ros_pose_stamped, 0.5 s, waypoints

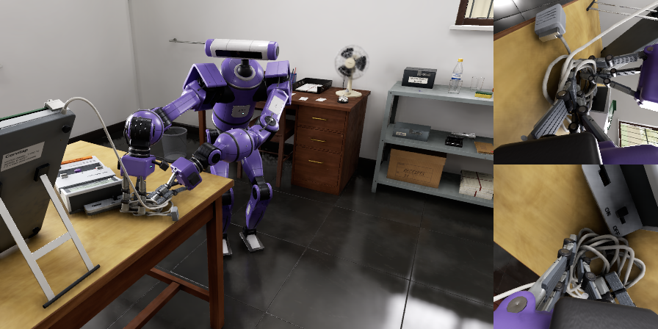R 765 -534 797, 16 -18 -97, -91 36 -22, 10. L 724 -467 791, 40 -82 -41, 19 -37 91, 0. Camera 1815 -473 1376, -88 26 -40, 28 96 1
right_pose: {position: {x: 0.7651, y: -0.5341, z: 0.7965}, orientation: {x: -0.552, y: 0.825, z: -0.121, w: 0.017}}
right_gripper: {position: 0.0098}
left_pose: {position: {x: 0.7235, y: -0.4670, z: 0.7911}, orientation: {x: 0.818, y: 0.191, z: 0.120, w: 0.529}}
left_gripper: {position: 0.0000}

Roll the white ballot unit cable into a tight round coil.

right_pose: {position: {x: 0.7647, y: -0.5356, z: 0.7956}, orientation: {x: -0.406, y: 0.906, z: -0.119, w: 0.033}}
right_gripper: {position: 0.0061}
left_pose: {position: {x: 0.7255, y: -0.4658, z: 0.7905}, orientation: {x: 0.818, y: 0.191, z: 0.121, w: 0.528}}
